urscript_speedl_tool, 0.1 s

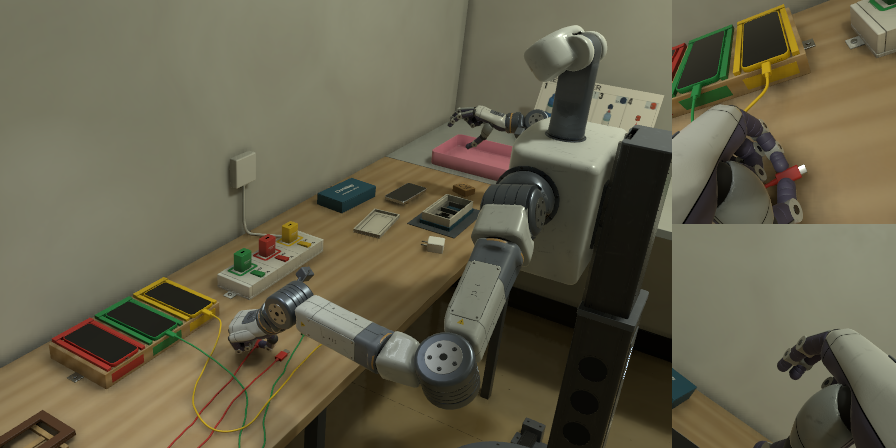R 404 673 2026, -66 70 27, -65 -71 27, 69, tips 15 5 124, 23 88 126, 6 89 125, -10 40 66, -22 40 59. L -122 885 1218, 9 95 29, 92 3 -39, 0, tips 18 -35 106, 19 -55 108, 7 -44 64, -10 -42 57, -21 -41 52. Base. Camera 894, 2 44 90, 100 -5 0

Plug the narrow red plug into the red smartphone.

speedl(in_tool([0.000, 0.000, 0.000, 0.00, 0.00, 0.00]), a=5) # right
rq_move(73) # right
set_thumb([0.000, 0.000, 0.000]) # right
set_index([0.000, 0.000, 0.000]) # right
set_middle([0.000, 0.000, 0.000]) # right
set_ring([0.000, 0.000, 0.000]) # right
set_little([0.000, 0.000, 0.000]) # right
speedl(in_tool([0.008, -0.002, -0.019, 0.00, 0.00, 0.00]), a=5) # left
rq_move(255) # left
set_thumb([0.000, 0.000, 0.000]) # left
set_index([0.000, 0.000, 0.000]) # left
set_middle([0.000, -0.012, -0.017]) # left
set_ring([0.000, 0.000, 0.000]) # left
set_little([0.000, 0.000, 0.000]) # left
set_base([0.000, 0.000, 0.00])
